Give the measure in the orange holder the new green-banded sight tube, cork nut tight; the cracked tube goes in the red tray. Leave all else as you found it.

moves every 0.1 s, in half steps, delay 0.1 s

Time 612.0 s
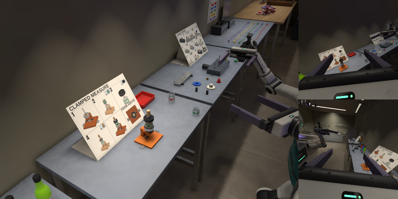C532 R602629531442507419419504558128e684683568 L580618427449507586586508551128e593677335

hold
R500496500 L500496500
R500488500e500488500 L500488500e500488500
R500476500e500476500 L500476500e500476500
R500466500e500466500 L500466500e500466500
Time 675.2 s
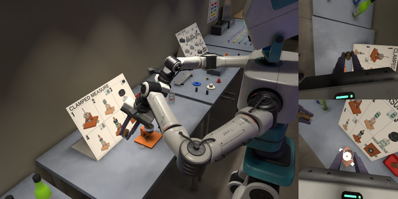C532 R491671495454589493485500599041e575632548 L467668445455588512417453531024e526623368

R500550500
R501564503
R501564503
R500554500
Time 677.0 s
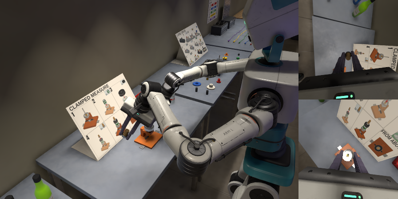C532 R492691495454588493485500599049e578642549 L467668445455588512417453531024e526623368

hold
hold
hold
R517494502500500500518
R534490505
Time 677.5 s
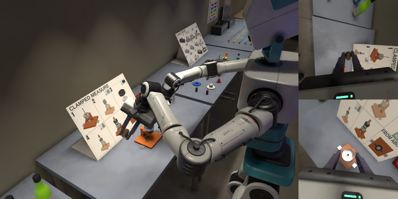C532 R493691495454588493485500599080e579643550 L467668445455588512417453531024e526623368

R546486507
R556486510500500500520
R572492518500502500500
R582504528500506500500
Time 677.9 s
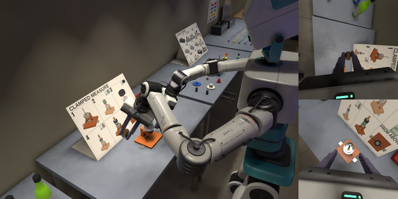C532 R503689497453588493485500599100e584644559 L467668445455588512417453531024e526623368

R577528539499508502500
R567552545499508502500
R559560547500508500500
R553556545500508500500
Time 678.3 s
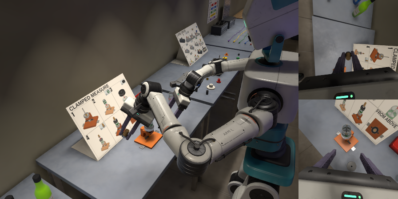C532 R519696506451587495491500600100e597651570 L467668445455588513417453531024e526623368

R543540534500506500500
R531524523
R516514513500502500500
R505512503
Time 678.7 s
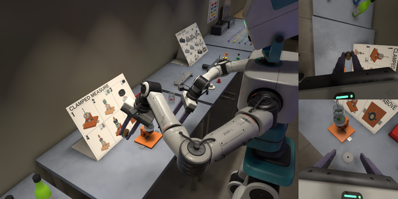C532 R527704512451587497494500600100e605654575 L467668445455588512417453531024e526623368

hold
R500502500
hold
R499500502
hold
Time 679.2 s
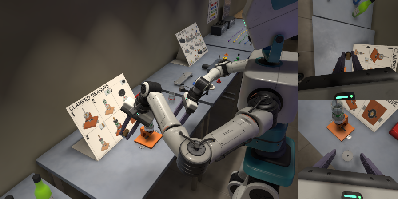C532 R528705512451587497495500600100e605655575 L467668445455588512417453531024e526623368

hold
R500500500
hold
R500506500500500500470
R500530500
R500552500
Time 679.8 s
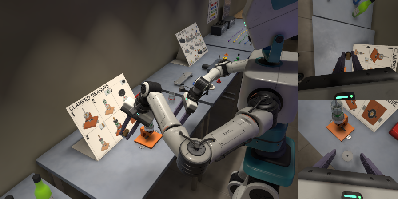C532 R527706513451587497495500600100e605656574 L467668445455588512417453531024e526623368

R500552500
R500540500
R500522500
hold
